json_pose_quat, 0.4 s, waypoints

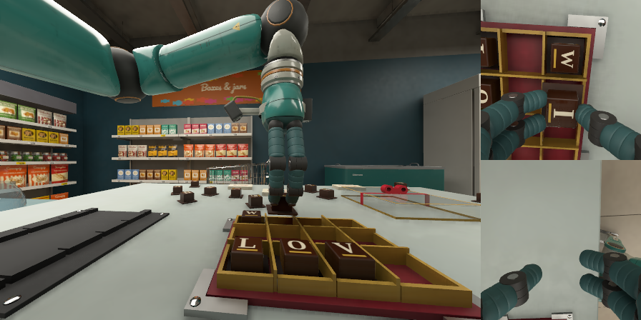R 378 -257 134, 1 0 -100, -97 -25 -1, 32, tips 0 -25 145, 12 24 146, -12 24 146. L 416 57 64, -2 1 -100, 97 26 -2, 23, tips 0 20 145, 12 -19 146, -12 -19 146. Base. Head 20 0. Camera 177 31 109, 94 35 0, 35 -94 0
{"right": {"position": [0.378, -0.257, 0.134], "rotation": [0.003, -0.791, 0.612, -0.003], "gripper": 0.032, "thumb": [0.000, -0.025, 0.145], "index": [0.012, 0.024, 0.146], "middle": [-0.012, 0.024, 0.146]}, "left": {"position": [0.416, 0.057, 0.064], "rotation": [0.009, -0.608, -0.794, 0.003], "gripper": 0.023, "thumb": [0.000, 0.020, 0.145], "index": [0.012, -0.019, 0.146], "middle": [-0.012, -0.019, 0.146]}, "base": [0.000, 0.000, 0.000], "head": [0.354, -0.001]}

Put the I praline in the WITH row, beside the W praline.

{"right": {"index": [0.012, 0.023, 0.146], "middle": [-0.012, 0.023, 0.146]}, "left": {"position": [0.417, 0.057, 0.058], "rotation": [0.008, -0.608, -0.794, 0.011], "gripper": 0.008, "thumb": [0.000, 0.007, 0.140], "index": [0.012, -0.009, 0.143], "middle": [-0.012, -0.009, 0.143]}}
